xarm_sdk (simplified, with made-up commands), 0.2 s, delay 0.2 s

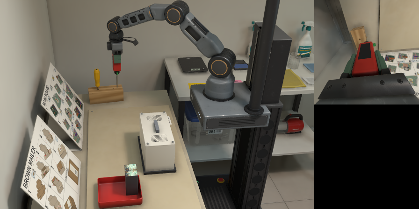R 544 -282 1070, 1 -1 -100, -8 100 -1, 42. Base. Camera 595 1575 1920, -12 -84 -52, -99 13 2
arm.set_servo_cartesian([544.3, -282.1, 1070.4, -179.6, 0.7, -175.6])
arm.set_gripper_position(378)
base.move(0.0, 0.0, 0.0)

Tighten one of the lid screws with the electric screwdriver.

arm.set_servo_cartesian([499.3, -186.7, 1064.3, -180.0, 0.5, -176.6])
arm.set_gripper_position(288)
